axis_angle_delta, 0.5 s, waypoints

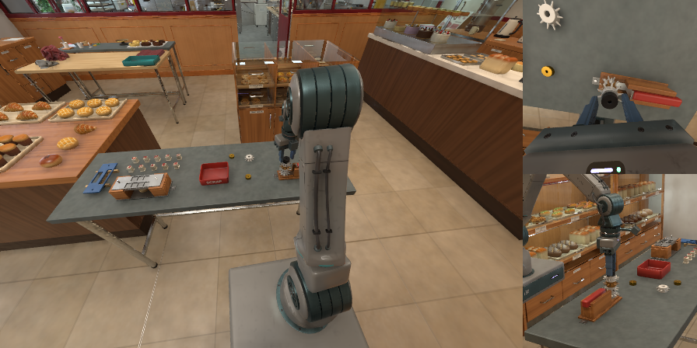R 546 -62 116, 0 0 -100, 23 -97 0, 43. Base. Camera 1 138 636, 66 -11 -74, -16 -99 0

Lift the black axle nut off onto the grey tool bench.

position: 0.0 0.0 0.0; rotation: 0.01 0.01 -1.00 12.0; gripper: 0.0
base: 0.0 0.0 0.0
